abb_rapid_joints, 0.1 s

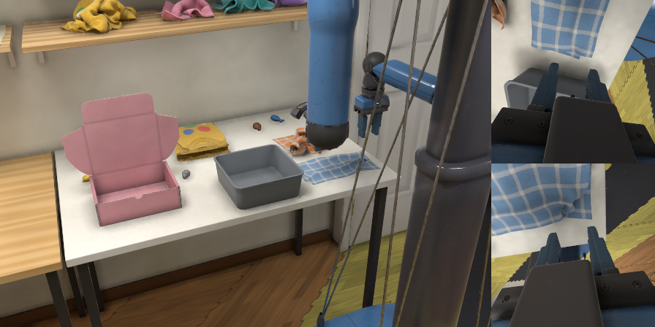R joints -21 -9 109 0 -100 21, 357 -109 911, 1 0 -100, 0 -100 0, 40. L joints -28 -12 112 -4 -92 -62, 357 85 912, 14 0 -99, -99 -1 -14, 40. Torso joints 817. Base. Camera -831 763 1584, 82 -31 -48, -37 -93 -3
T_ROB_R: MoveAbsJ [-21.2,-9.5,109.3,-0.3,-99.5,21.1], vmax, fine, tool0;
T_ROB_R: g_MoveTo 39.6;
T_ROB_L: MoveAbsJ [-27.9,-12.3,111.6,-3.6,-92.3,-61.7], vmax, fine, tool0;
T_ROB_L: g_MoveTo 39.9;
Set_torso [816.9];
Set_base [0.0,0.0,0.0];

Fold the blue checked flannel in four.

T_ROB_R: MoveAbsJ [-21.3,-9.0,106.6,-0.2,-97.9,21.2], vmax, fine, tool0;
T_ROB_R: g_MoveTo 36.6;
T_ROB_L: MoveAbsJ [-28.2,-12.3,111.3,-3.9,-92.7,-55.4], vmax, fine, tool0;
T_ROB_L: g_MoveTo 36.9;
Set_base [0.1,-0.2,0.0];
